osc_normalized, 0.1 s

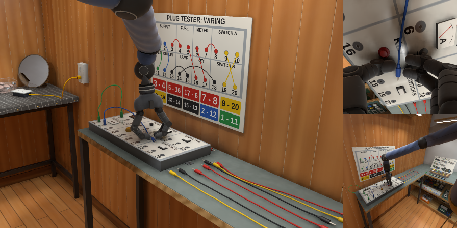R 817 2 44, 5 -15 -99, 98 -17 7, 14, tips 0 -19 158, 15 18 160, -15 17 160. Base. Camera 244 -1148 546, 47 83 -30, 87 -49 1

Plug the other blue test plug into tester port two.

[-0.008, -0.004, -0.002, -0.029, 0.028, 0.014, 0.82, 0.000, 0.000, 0.000, 0.000, 0.000, 0.000, 0.000, 0.000, 0.000, 0.000, 0.000, 0.001]
